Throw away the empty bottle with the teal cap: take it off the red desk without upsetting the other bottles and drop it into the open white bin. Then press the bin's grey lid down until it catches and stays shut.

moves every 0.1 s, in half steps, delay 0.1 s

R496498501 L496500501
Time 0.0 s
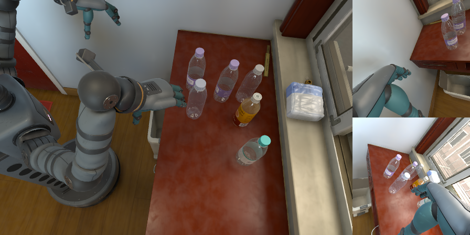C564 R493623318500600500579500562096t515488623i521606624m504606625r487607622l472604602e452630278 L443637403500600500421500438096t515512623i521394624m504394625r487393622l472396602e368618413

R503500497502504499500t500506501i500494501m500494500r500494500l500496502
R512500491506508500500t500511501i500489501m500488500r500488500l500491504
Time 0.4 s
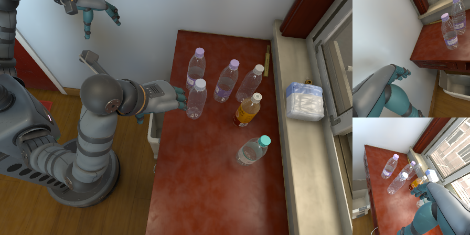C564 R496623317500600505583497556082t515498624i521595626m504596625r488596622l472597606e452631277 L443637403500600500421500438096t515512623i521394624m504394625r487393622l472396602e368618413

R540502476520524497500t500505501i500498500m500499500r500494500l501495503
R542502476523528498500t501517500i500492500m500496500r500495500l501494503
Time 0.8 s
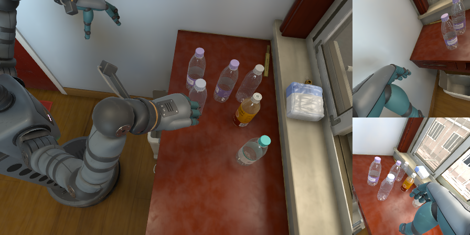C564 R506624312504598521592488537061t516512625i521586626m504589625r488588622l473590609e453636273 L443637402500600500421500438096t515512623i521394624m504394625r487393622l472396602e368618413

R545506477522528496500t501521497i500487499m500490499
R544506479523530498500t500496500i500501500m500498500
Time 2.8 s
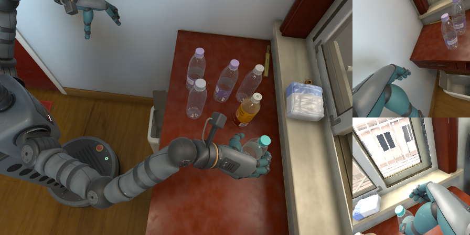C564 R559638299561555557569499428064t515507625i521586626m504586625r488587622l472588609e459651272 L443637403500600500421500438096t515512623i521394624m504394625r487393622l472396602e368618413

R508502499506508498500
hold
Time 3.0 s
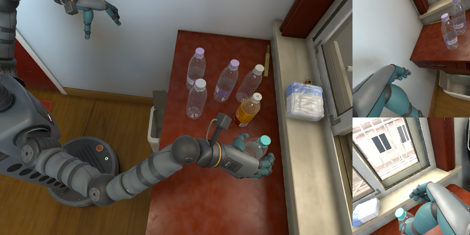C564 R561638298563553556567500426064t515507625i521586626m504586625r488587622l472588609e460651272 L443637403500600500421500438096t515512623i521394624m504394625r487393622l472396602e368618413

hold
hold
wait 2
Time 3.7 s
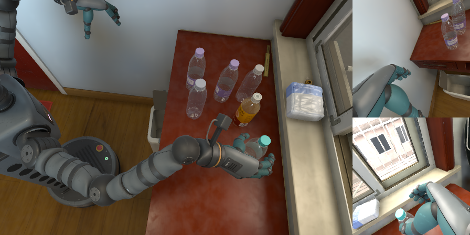C564 R560638298563553556567500425064t515507625i521586626m504586625r488587622l472588609e460651272 L443637403500600500421500438096t515512623i521394624m504394625r487393622l472396602e368618413

hold
hold
R507508506t500503500i500496500m500495500r500495500l500494500
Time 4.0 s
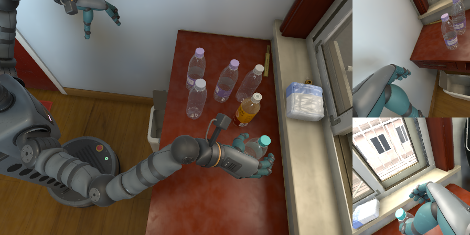C564 R560638298563553556567500425064t515507625i521586626m504586625r488587622l472588609e460651272 L443637403500600500421500438096t515512623i521394624m504394625r487393622l472396602e368618413

R518520513
R527530522i500496500m500495500r500495500l500495500
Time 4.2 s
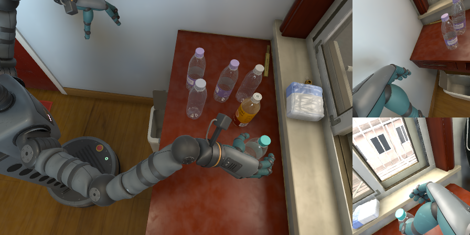C564 R562639299563553556567500425061t515508625i521584626m504584625r488584622l473585609e460651274 L443637403500600500421500438096t515512623i521394624m504394625r487393622l472396602e368618413

R533536526t500503500i500495500m500495500r500495500l500495500
R531536527m500495500r500495500l500495500
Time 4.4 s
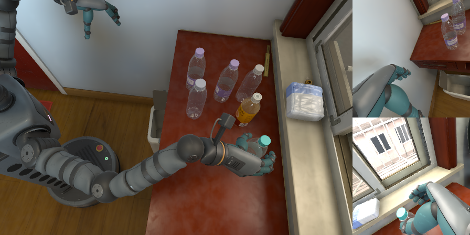C564 R565643302563553556567500426057t515510625i521582626m504581625r488582622l472582609e462652277 L443637403500600500421500438096t515512623i521394624m504394625r487393622l472396602e368618413

R529534525t500503500i500495500m500495500r500495500l500495500
R520524520t500504500i500495500m500495500r500495500l500495500 L496500500
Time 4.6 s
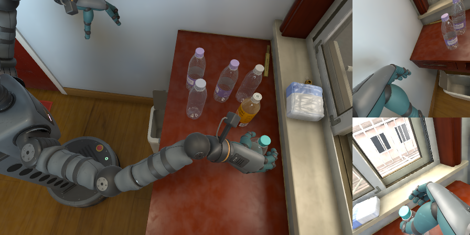C564 R569647305563553557567500426052t515512625i521579626m504578625r488578622l472578609e464652281 L443637403500600500421500438096t515512623i521394624m504394625r487393622l472396602e368618413

R512514515i500494500m500495500r500495500l500495500
R503506507t500504500i500494500m500495500r500495500l500495500
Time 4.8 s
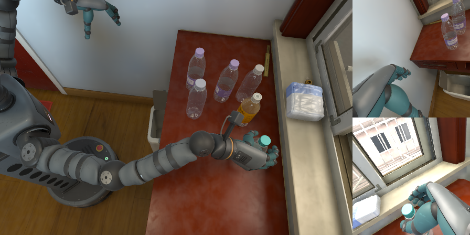C564 R572650307563553556567500426046t515514625i521576626m504574625r488575622l472575609e465652283 L443637403500600500421500438096t515512623i521394624m504394625r487393622l472396602e368618413

Rt500505500i500494500m500495500r500495500l500495500
Rt499506500i500494500m500495500r500495500l500495500
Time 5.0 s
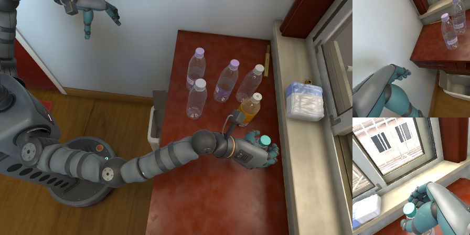C564 R573650307563553556567500426040t516516625i521572626m504571625r488572622l472572609e465652284 L443637403500600500421500438096t515512623i521394624m504394625r487393622l472396602e368618413

Rt499506500i500494500m500495500r500495500l500495500
Rt500506500i500494500m500495500r500495500l500495500
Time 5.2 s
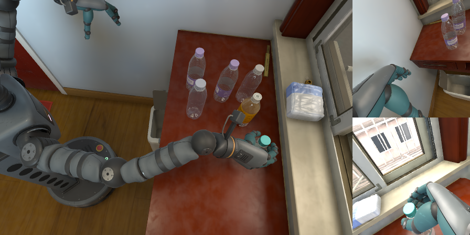C564 R573650307563553556567500425033t515520625i521568626m504568625r488569622l472569609e465652284 L443637403500600500421500438096t515512623i521394624m504394625r487393622l472396602e368618413

Rt500507500i500494500m500495500r500495500l500495500
Rt500502500i500494500m500495500r500499500l500495500
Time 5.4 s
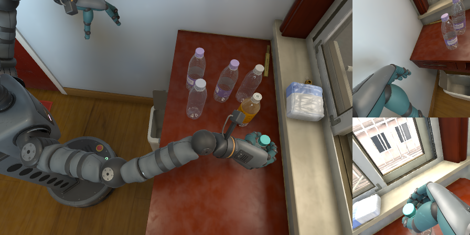C564 R573650307563553556567500425027t515522625i521564626m504565625r488566622l472565609e465652284 L443637403500600500421500438096t515512623i521394624m504394625r487393622l472396602e368618413

Rm500495500l500495500
Ri500499499m500495500l500495500
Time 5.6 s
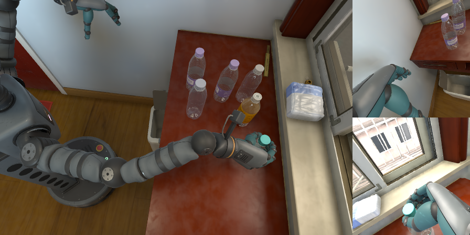C564 R573650307563553556567500425025t515522625i521562626m504562626r488566622l472562609e465652284 L443637403500600500421500438096t515512623i521394624m504394625r487393622l472396602e368618413

Rt500506499i500498499m500499500r500499500l500495500
R494496500t501513498i500494499m500499499r500498499 L498502501t500498501i500502501m500503500r500503500l500502501
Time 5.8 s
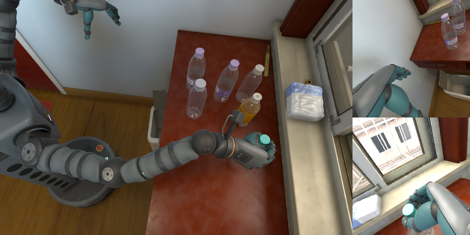C564 R573650307563553556567500425025t515521625i521562626m504560626r488566622l472559609e465652284 L443637403500600500421500438096t515512623i521394624m504394625r487393622l472396602e368618413

R488480502501500502500t501519496i500490498m500497498 L504514509t500492501i500508501m500508500r500509500l500506503
R478462504501498502500t502522494i499487496m500494497r500497499 L513530518499500498500t500489501i500511501m500512500r500512500l500508504
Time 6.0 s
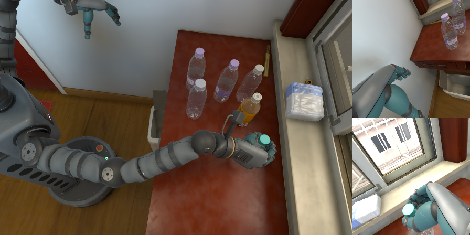C564 R572650307563553556567500425023t515523625i521562626m504562626r488565622l472557609e464652284 L443638403500600500421500438096t515511624i521396625m504396625r488395622l472397603e368619413

R454446509500494500500r500498500 L523548528t500488500i500513500m500512500r500512500
R431438511500492500500 L530562534499498498500t500488500i500511500m500512500r500512500l501505502
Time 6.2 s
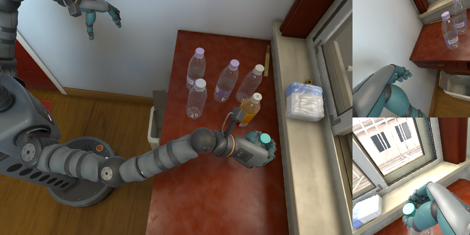C564 R570645308562554557568501426022t515525625i521562626m504561626r487564621l472556609e463650282 L446642405500600500421500438083t515502624i521405626m504404625r488404622l472402606e369621416

R416440515500488500500 L537568535500498496500t500487500i500511500m500512500r500512500l501507503
R408444522500486500500t501519495r500498499e475494452 L541570536t500486500i500512500m500512500r500512500l500512503
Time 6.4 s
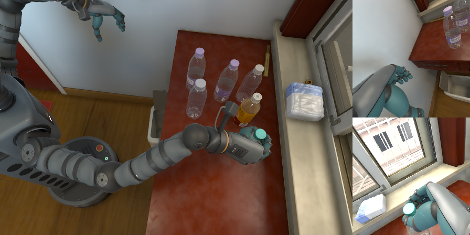C564 R562638309560554559570501429022t515525625i521562626m504561626r487564622l472556609e461650276 L450649409501600500422500438068t515495624i521412625m504411625r488411622l472405607e371625419

R403454526500486500500 L544568533500500496500t500488500i500511500m500512500r500512500l500515502
R401460531500486500500 L550568530500500494500t500490500i500512500m500512500r500512500l500512500
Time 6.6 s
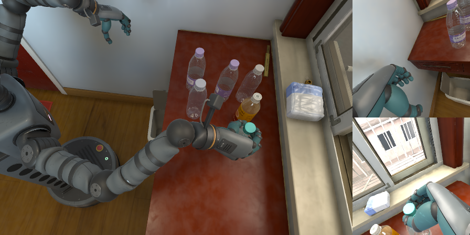C564 R552633312557553562574500432022t515525625i521562626m504561626r487564621l472556609e458649271 L455657413502600500422501437052t515486624i521420626m504419625r488419622l472414610e373629420

R400468535500486500500 L551568528t500491500i500512500m500512500r500512500l500510499
R400474540500484500500 L551568528498500494500t500491500i500511500m500511500r500507500l500511500
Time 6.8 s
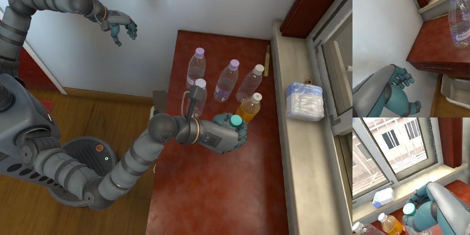C564 R541629315554553565577500436022t515525625i521562626m504561626r487564621l472556609e457650268 L461665416504600499422503437039t515480624i521427626m504427625r488427622l473422609e377633421

R399482544501484502500 L550568526500500494500t500492500i500506500m500505500r500505500l500505500
R399488549501484502500 L548570527500502494500t500497500i500503500m500503500r500504500l500505500
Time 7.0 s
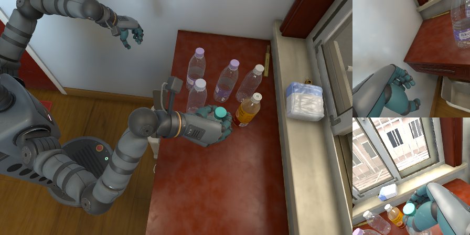C564 R530626320551553568580500440022t515525625i521562626m504561626r487564621l472556609e456650266 L467672419506600499422504437026t515475624i521434626m504434625r488432622l472429609e380637422

R403496554500484500500 L543572529r500503500l500503500
R406504557500486500500 L539574530500502496500t500496499i500503499m500503499l500503500
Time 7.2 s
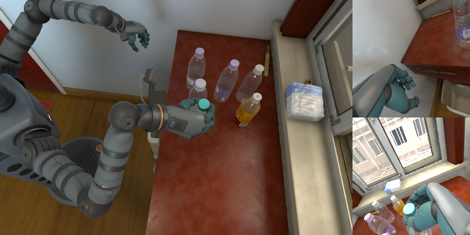C564 R520626325547553570583500445022t515525625i521562626m504561626r487564621l472556609e455650265 L472680422507600499422505438023t515473624i521435626m504435625r488434622l472431609e384642422

R410514562501486502500 L535574532500502496500t500498500i500500499m500501500
R411524565501488502500e500490506 L532576535500502496500t500497499i500502499
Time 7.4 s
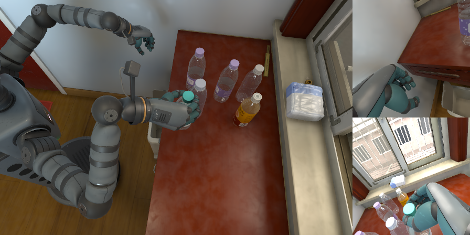C564 R510627332544553573586500448022t515525625i521562626m504561626r487564621l472556609e455650265 L477688425508600498421506439020t515471624i521437625m504436625r488435622l472433609e387647422

R417534570500488500500 L530576536500502496500t500500501i500499500
R424540571500490500500 L527576537500502496500i500499501
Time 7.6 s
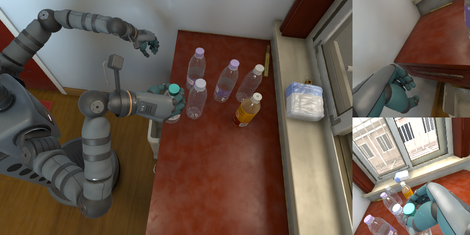C564 R500630339541553574588500452022t515525625i521562626m504561626r487564621l472556609e455649266 L481697429509600498421506439018t515470624i521437625m504436625r488435622l472433609e389652422

R435550571498492501500t500519495i500486495m501493497r500499500 L522572535500502496500
R441558571498494501500 L518564532
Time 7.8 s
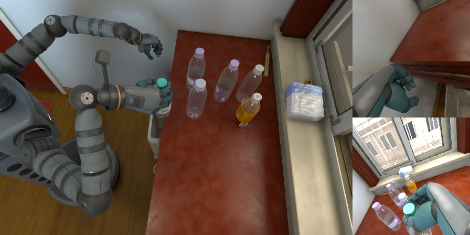C564 R493635347538553576589500455022t515525625i521562626m504561626r487564621l472556609e456648268 L484705433510599498420507440020t515471625i521436625m504436625r488435622l472433609e392658422

R446564572501494502500 L513548523
R452568571 L506530517499500498500
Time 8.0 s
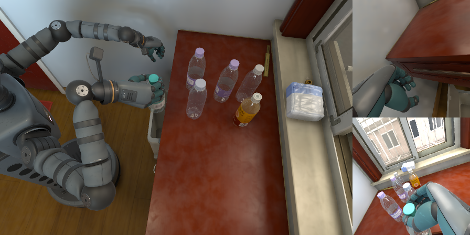C564 R487641355537554576590500456022t515524625i522561626m505561626r487564621l472556609e458647273 L486712436511599498420508440020t515471625i521436626m504436625r488435622l472433609e394662420

R460574569e519488555 L501514508
R467578566500502500500
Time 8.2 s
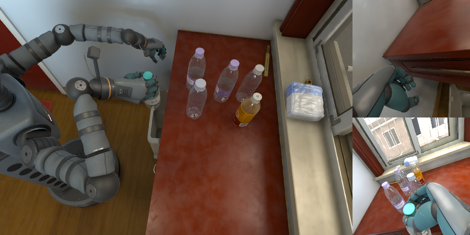C564 R482649363536553577591501458022t515524625i522561626m505561626r487564621l472556609e461645279 L487715438511599498420508441020t515471625i521436626m504436625r488435622l472433609e394664420

R473580564
R478586562500504500500
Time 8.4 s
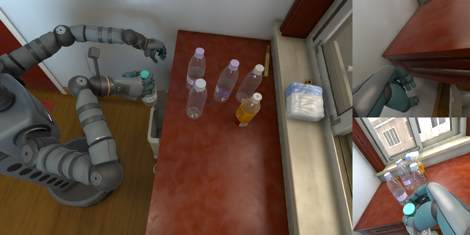C564 R479658370537553576590500457022t515524625i522561626m505561626r487564621l472556609e463645286 L487715438512599498420508441020t515471625i521436626m504436625r488435622l472433609e394664420

R482590560500506500500
R485590557500508500500
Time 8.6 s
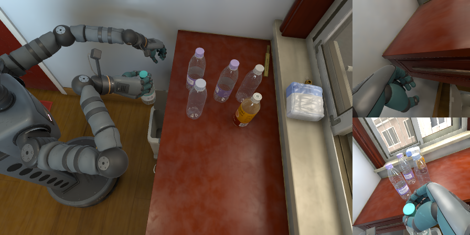C564 R477668377538553576589500455022t515524625i522561626m505561626r487564621l472556609e465647296 L487715438512599498420508441020t515471625i521436626m504436625r488435622l472433609e394664420

R490592553500510500500e506520590
R493594550500510500500e494504588
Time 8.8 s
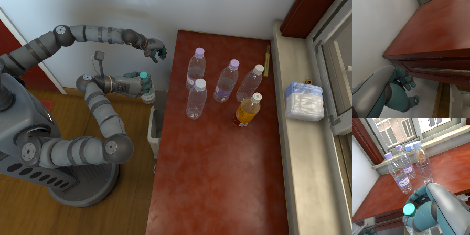C564 R476678383540553574588501452022t515524625i522561626m505561626r487564621l472556609e466649306 L487715438512599498420508441020t515471625i521436626m504436625r488435622l472433609e394663420

R496596546500512500500e485498591
R499596543500514500500e481512592
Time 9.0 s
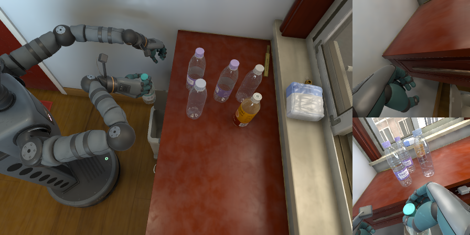C564 R476689388543553573586500449022t515524625i522561626m505561626r487564621l472556609e465649316 L487715438512599498420508440020t515471625i521436626m504436625r488435622l472433609e394663420

R504598539500516500500
R506602534500518500500
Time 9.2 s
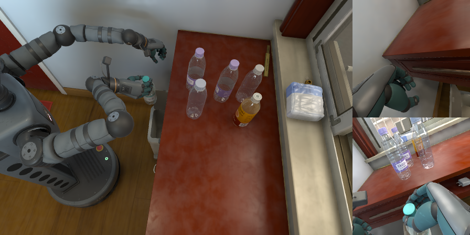C564 R477700393547553570583500444022t515524625i522561626m505561626r487564621l472556609e463653325 L487715438512599498420508440020t515471625i521436626m504436625r488435622l472433609e394663420

R507604529498520501500
R507604525498522501500
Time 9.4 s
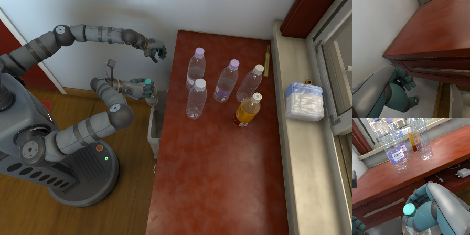C564 R478711397552553566579500438022t515524625i522561626m505561626r487564621l472556609e461662333 L487715438512599498420508440020t515471625i521436626m504436625r488435622l472433609e394663420

R511604517500524500500
R514604508500524500500
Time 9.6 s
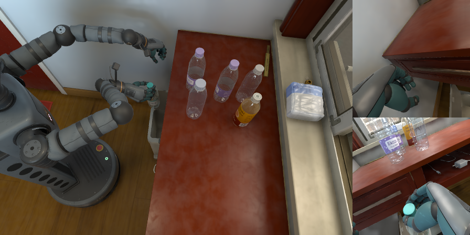C564 R479723399558554561573500431022t515524625i522561626m505561626r487564621l472556609e458671339 L487715438512599498420508440020t515471625i521436626m504436625r488435622l472433609e394663420

R516602498501528502500
R522600490500530500500
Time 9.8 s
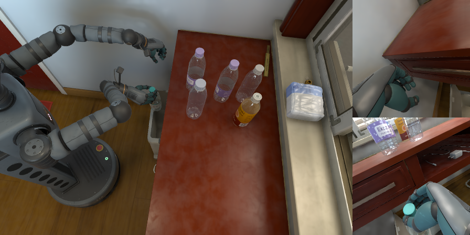C564 R481735400564554555566500425022t515524625i522561626m505561626r487564621l472556609e454680343 L487715438512599498420508440020t515471625i521436626m504436625r488435622l472433609e394663420

R531588480500526500500t502520495i498488496
R538568475500520500500
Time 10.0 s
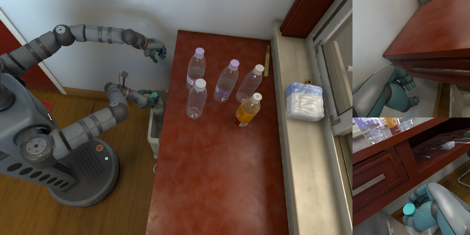C564 R484746398570554548557500418022t515524625i522561626m505561626r487564621l472556609e450688345 L487715438512599498420508440020t515471625i521436626m504436625r488435622l472433609e394663420

R537544480500512500500
R529524487500506500500
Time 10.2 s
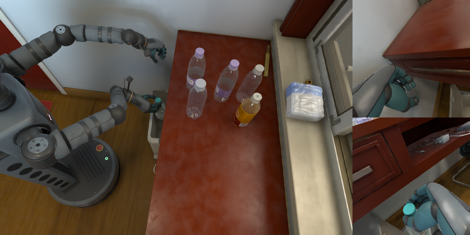C564 R489753396573553543551500414022t515524625i521561626m505561626r487564621l472556609e448692345 L487715438512599498420508440020t515471625i521436626m504436625r488435622l472433609e394663420

R517508494
hold
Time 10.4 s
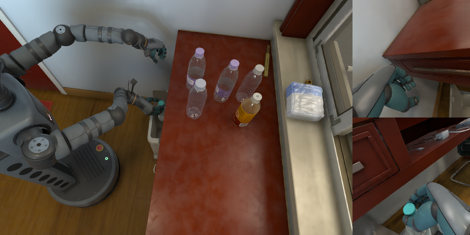C564 R492755395573553542550500413022t515524625i521561626m505561626r487564621l472556609e448693345 L487715438512599498420508440020t515471625i521436626m504436625r488435622l472433609e394663420

hold
hold
